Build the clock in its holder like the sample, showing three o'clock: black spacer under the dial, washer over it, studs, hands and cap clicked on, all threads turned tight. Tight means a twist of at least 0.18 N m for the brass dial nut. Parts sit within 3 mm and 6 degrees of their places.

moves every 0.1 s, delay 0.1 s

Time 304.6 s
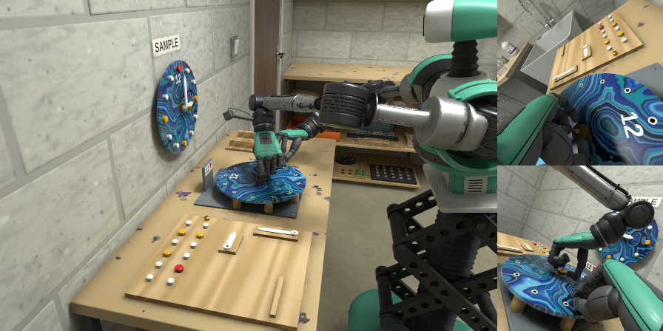C525 R525618511461576449427440467000t515542624i522549625m504549625r488550622l472590609e621587602 L510622487500600500489500599017t517475606i517430607m506457574r490460566l479461560e552556444

Lt501499500i500501500
Lt501495500i500505500
L499502500
Li500505500
Lt500503500i501505500
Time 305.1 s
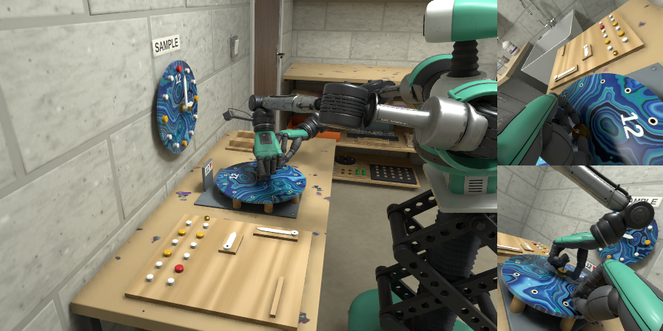C525 R525618511461576449427440467000t515542624i522549625m504549625r488550622l472590609e622587602 L510622487500600500489500599012t517472606i517434608m506457574r490460566l479461560e552556444

L500500500t499501499i500501499
L500500500500502500500t500496498i501504498m500500498r500500498l500500498
L499500501500519500500t501491497i501506497m500500497r500500497
L499500501500540500500t501491497i501508496m500500497r500500497l501500497e499484480
L500500500500552500500t501490497i502510496m500500497r500500497
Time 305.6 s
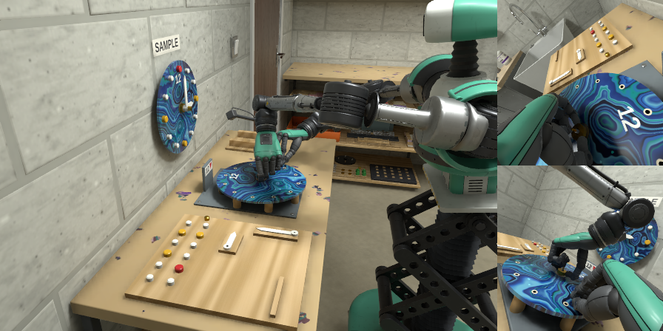C525 R525618511461576449427440467000t515542624i522549625m504549625r488550622l472590609e622587602 L510622487500600500508500600011t518472606i518436607m506457572r490460564l479461558e552555443

L500500500500556500500m500500497r500500497l501499497e502479463
L500500500500556500500m500500497r500500497
L500500499500556500500m500500497r500500497l500500498e506485457
L500501499500556500500m500500497r500499497l500500498
L500501499500556500500
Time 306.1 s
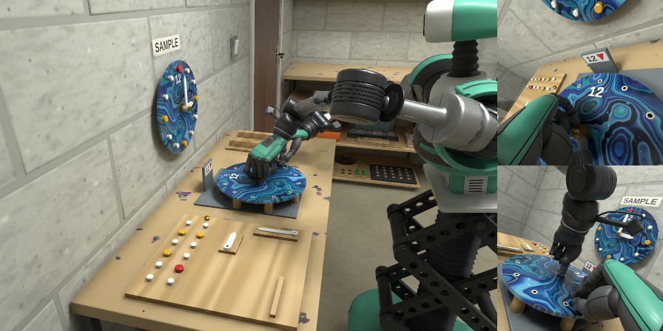C525 R525618511461576449427440467000t515542624i522549625m504549625r488550622l472590609e622587602 L510622487500600500589500545010t518471607i518436608m507457567r490460559l479461554e554545423

L499501499500556500500m500500497l500499498e513502452
L499501499500555500500m500499498r499499498
L499501499500550500500e513505467
L499501499500544499500
L498501499500541499500m500499499r500498499l500499499
